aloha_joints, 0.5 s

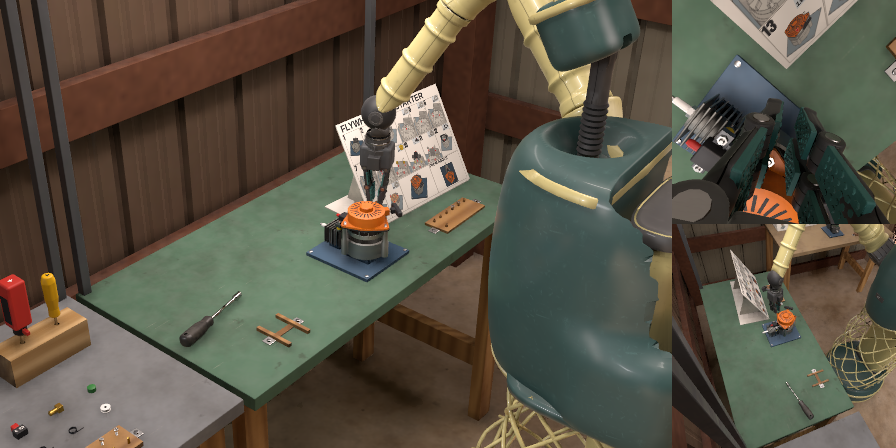R joints 137 17 8 110 -35 -32 91, 697 -273 135, 0 0 -100, -92 -40 0, 14. Torso joints 707. Base. Camera -508 1473 1279, 53 -69 -50, -79 -61 0
[2.398, 0.301, 0.135, 1.925, -0.607, -0.566, 1.590, 0.13, 0.707, 0.000, 0.000, 0.000]

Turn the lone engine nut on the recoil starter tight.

[2.404, 0.310, 0.134, 1.939, -0.626, -0.565, 1.601, 0.12, 0.707, 0.000, 0.000, 0.000]
